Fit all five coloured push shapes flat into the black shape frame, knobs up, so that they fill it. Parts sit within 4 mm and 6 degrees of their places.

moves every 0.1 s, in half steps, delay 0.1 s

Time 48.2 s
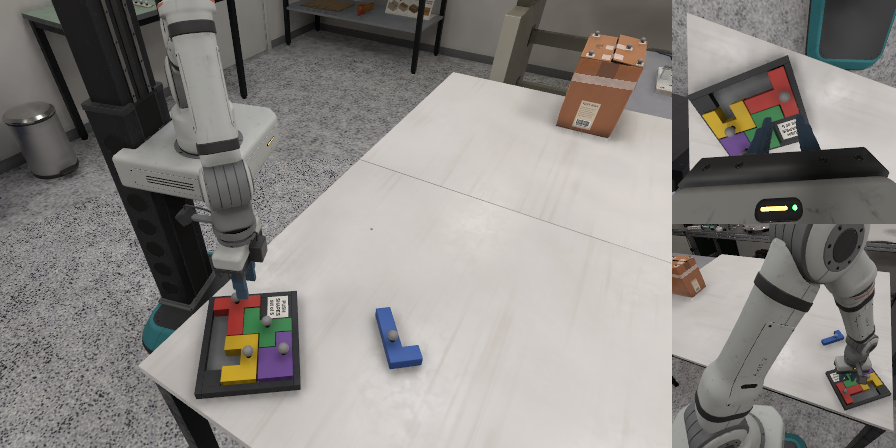C540 R463649378500600499516501599033e445512425

R618500467501498498500
R619500466501498498500
R618498467
R621500467498498499500
R621500467498496499500
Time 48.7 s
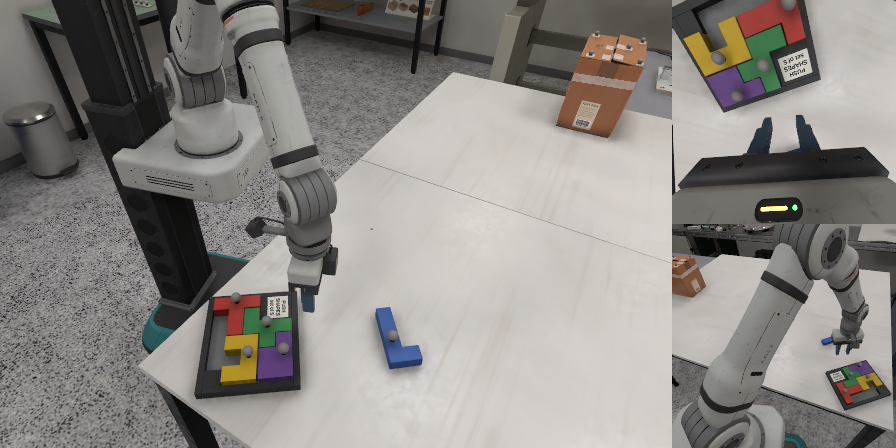C540 R494648369499600500514500599033e460519423

R618502467
R615504467501498498500
R606508470
R579514479
R549518486
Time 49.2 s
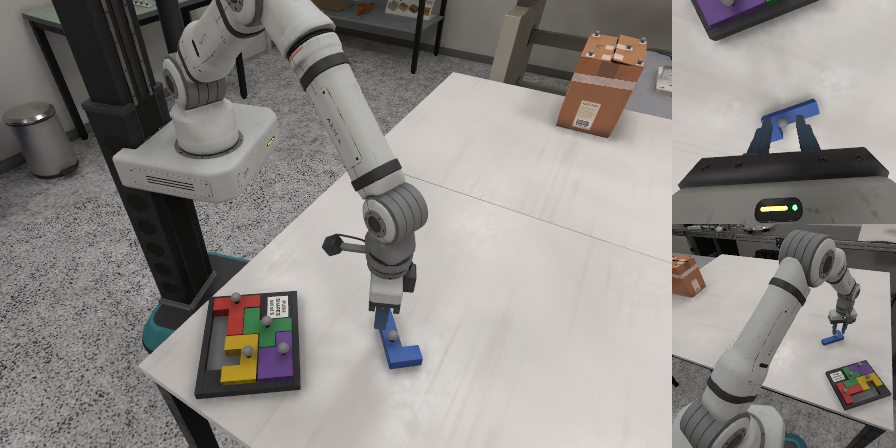C540 R524649361499600500512500599033e475533419

R521512494498498499500
hold
hold
hold
hold
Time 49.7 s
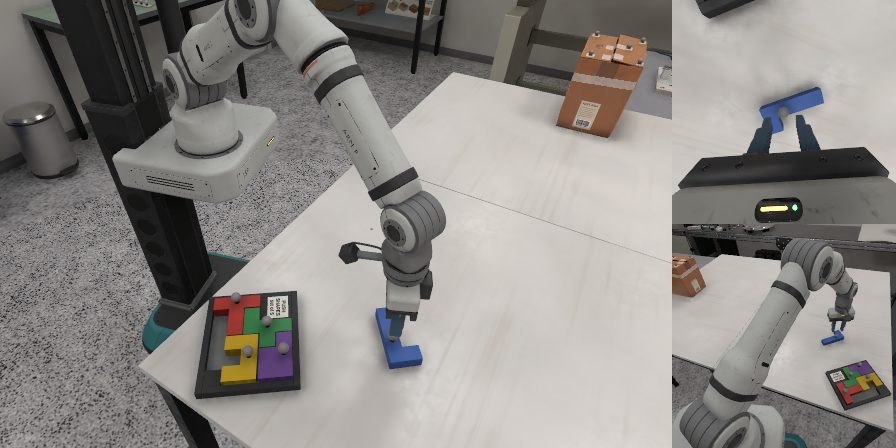C540 R528652360500600500512500599033e479538418

hold
R498498499
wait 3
R500512500
R500524500
R500538500
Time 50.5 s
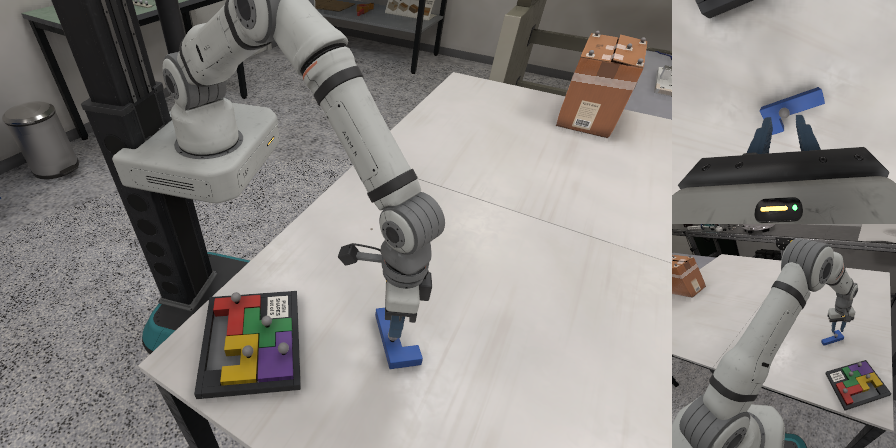C540 R528653360500600500512500599033e479538417

R501544498
R500542500
R500532500
R499516502
hold
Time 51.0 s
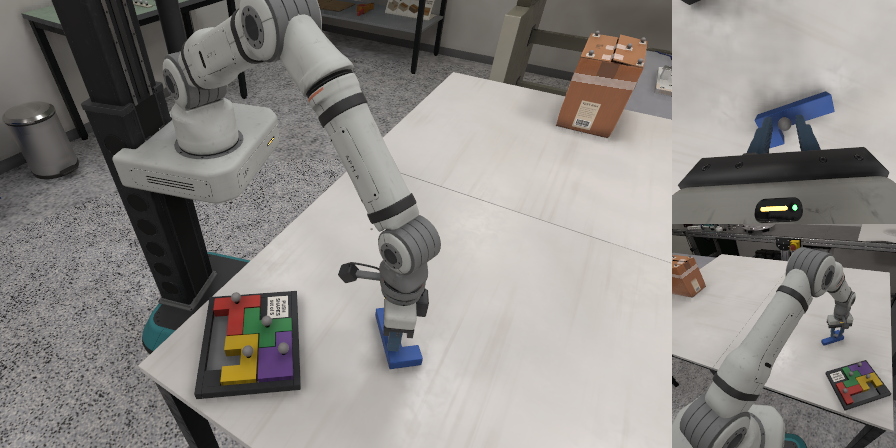C540 R528663360500600500512500599033e481544415

hold
R498500499500500500476
hold
R500500500
hold
hold
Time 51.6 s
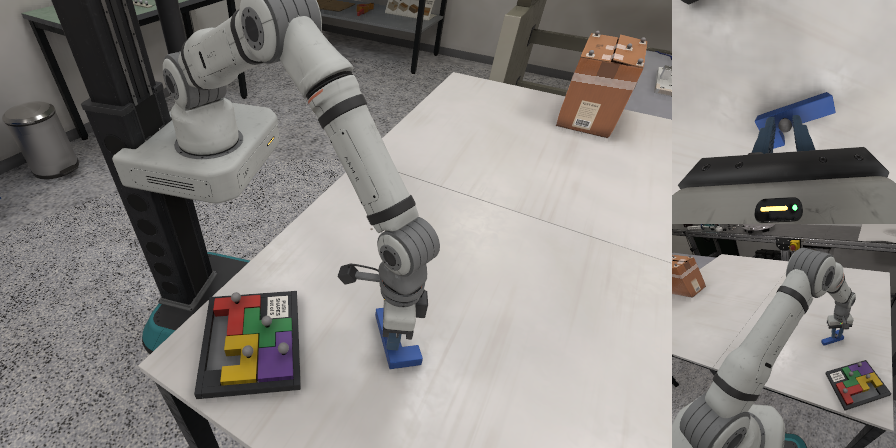C540 R528663360500600500512500599020e481544415

hold
hold
hold
R500476500
R497448500
R484414500
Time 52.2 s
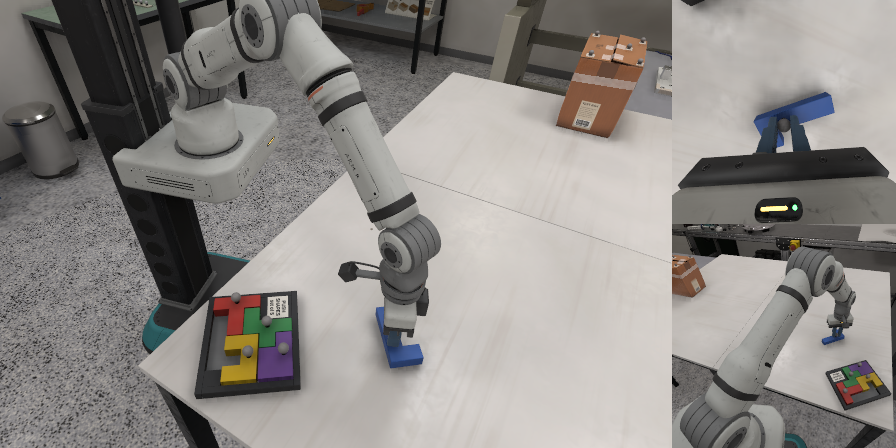C540 R528660360500600500512500599017e481543415

R466402500500502500500
R429424497
R392460497502502501500
R372486495502502501500
R369494495502502501500
